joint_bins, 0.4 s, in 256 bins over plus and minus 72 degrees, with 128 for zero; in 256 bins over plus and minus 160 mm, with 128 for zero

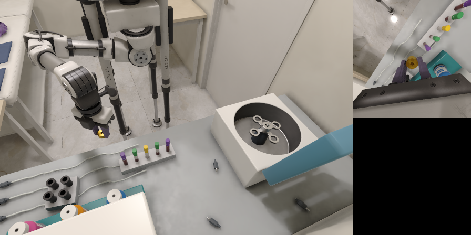R joints 97 102 -73 121 -72 98 -115, 565 -221 210, 0 -1 -100, 61 79 -1, 29. Torso joints 589. Base. Camera 1017 -130 775, -59 24 -77, 35 94 3

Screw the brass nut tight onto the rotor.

108 132 132 132 135 127 133 42 128 128 128 128
